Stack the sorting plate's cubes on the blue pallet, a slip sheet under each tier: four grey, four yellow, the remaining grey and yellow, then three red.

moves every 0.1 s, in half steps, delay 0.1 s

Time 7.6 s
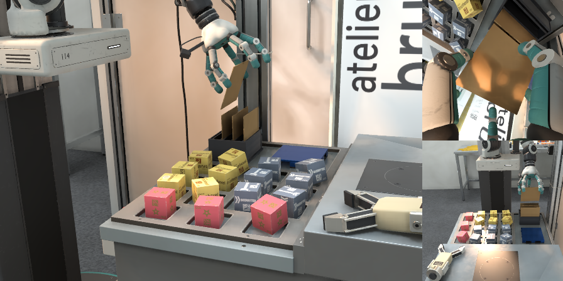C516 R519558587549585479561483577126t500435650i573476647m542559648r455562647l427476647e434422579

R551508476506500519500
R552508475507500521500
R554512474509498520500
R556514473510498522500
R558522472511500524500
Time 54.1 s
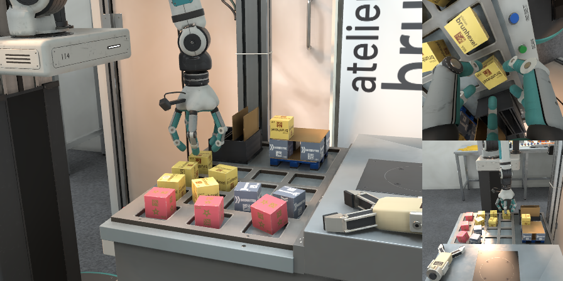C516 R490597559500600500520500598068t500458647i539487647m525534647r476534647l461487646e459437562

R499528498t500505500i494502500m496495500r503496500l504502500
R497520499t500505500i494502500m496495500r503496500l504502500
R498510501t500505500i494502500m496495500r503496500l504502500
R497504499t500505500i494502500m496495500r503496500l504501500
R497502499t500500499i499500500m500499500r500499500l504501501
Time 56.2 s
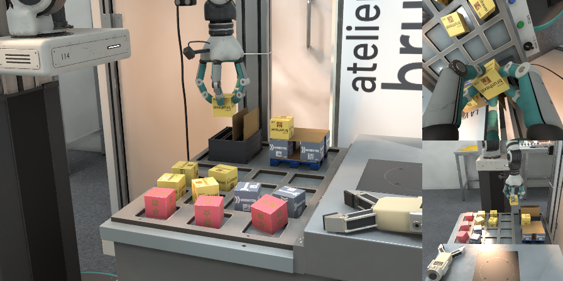C516 R508568568501600499527501596047t500467647i529491647m517525646r483525646l470490646e444426567

R599476545500506500500
R597478546499506498500
R595486545502506499500
R585516539502508499500
R572552533502508499500t500510496i486503494r503490496
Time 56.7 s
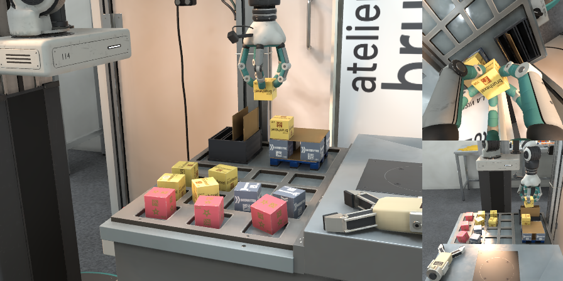C516 R535563580500600500534501594047t500467647i529491647m517525647r483525646l470490646e456435572

R553578525501506497500
R537584516501506497500
R518568508
R504544502
R497518499m497488496r502490497
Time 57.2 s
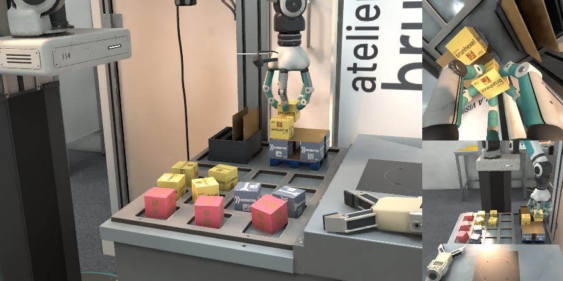C516 R548581586499600500539500592047t500467647i529491647m517525646r482525646l470490646e471451576

R497504499
hold
hold
R498506501498500501500t500508497i489502496m498491497r502493498l509503496
R499512503497498502500t500503499i496501499m499497499r501498499l503501499
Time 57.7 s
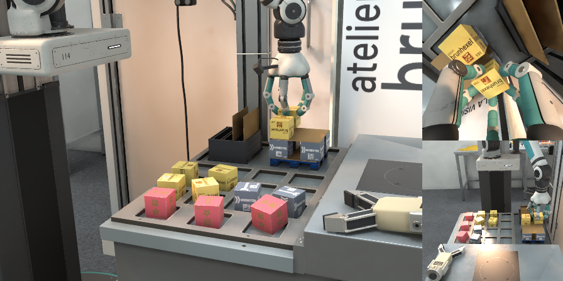C516 R548583586500600500539500592047t500467647i529491647m517525647r482525646l470490646e472453576

R499510503t500499500i501500500m500501500r499500500l499500500
R497504499r499500500
Rt500499500m501500500r499500500
R496496498i501500500m501500500r499501500l499500500
R497482499t500497500i503499500m503502500r498502500l497499500
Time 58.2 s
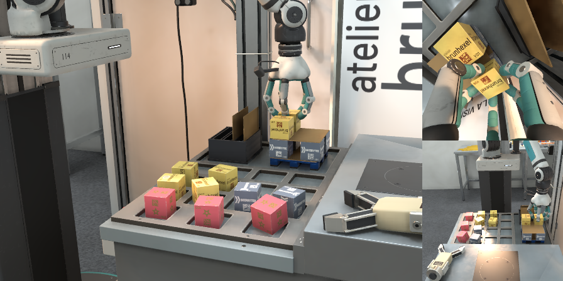C516 R549586586499600498538502592051t500464647i531490647m517527647r482526646l468489646e473455577

R495466496t500494500i509497500m507507500r495506500l493498500
R479456475500502500500t500492499i509497499m507508499r494507500l493498500
R460456449502506499500t500496500m505506500
R443470429502508499500t500499500r498503500
R433488419500508500500i501499500m501500500
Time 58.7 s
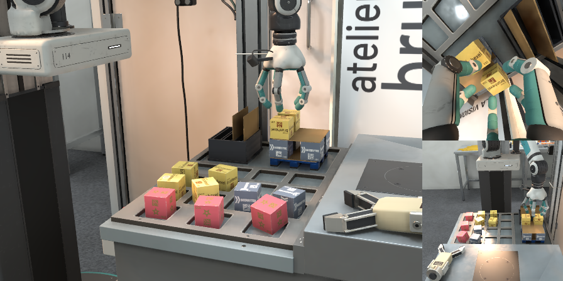C516 R543577579500600499541501591068t500457647i539488646m524534647r476533647l461487647e468447574

R428498414500508500500
R430500413500508500500
R430502413500508500500
R428504414500510500500
R428504414500510500500
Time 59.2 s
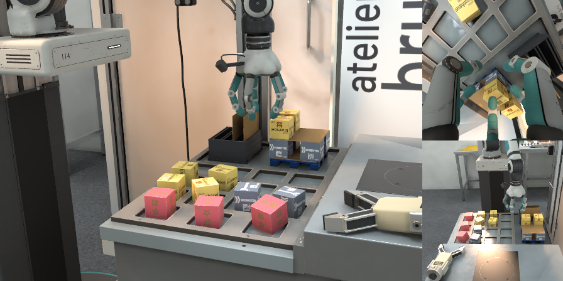C516 R525577557500600500547500588068t500458647i540487646m525534646r476534647l460487647e459437563

R431506415498508501500
R435520418498508501500
R438538423500508500500
R447560436500508500500
R459572452500508500500
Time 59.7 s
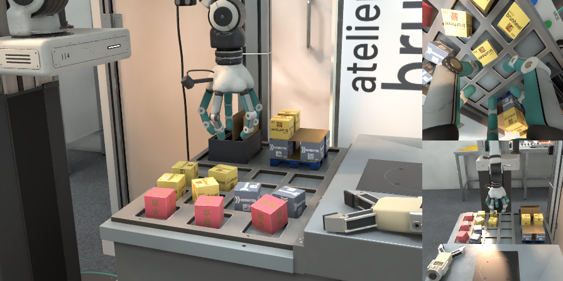C516 R509582537500600500554500584068t500458647i540487646m525534646r476534647l460487647e454434552

R475564473
R490544490
R496520498497502499500
hold
hold
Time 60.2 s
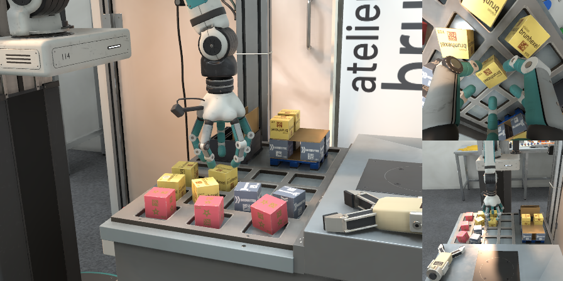C516 R504596530500600500557500582068t500458647i540487646m525534646r476534647l460487647e461442545

R500512500t500502500i499501500m499499500r501499500l502500500
R500526500t500506500i496502500m497496500r503496500l505501500
R500530500
R500526500t500506500i496501500m497496500r503496500l504502500
R498518501t500506500i496501500m497496500r503496500l504502500
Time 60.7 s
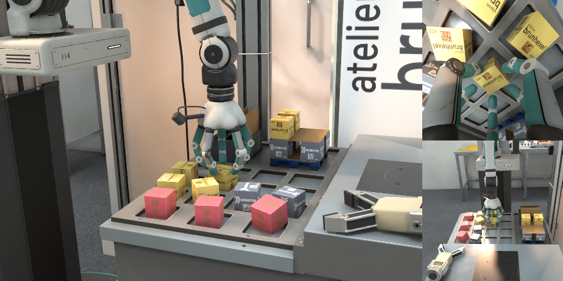C516 R504601530500600500557500582059t500463647i537488646m523530646r478531647l464488647e463445544

R497512499t500506500i496501500m497496500r503496500l504502500
Rt500506500i496501500m497496500r503496500l505501500
R497502499t500500499i496501500m500501500r499500500l505501500
Ri496501500m501501500l505501500
Ri496501500l500500499
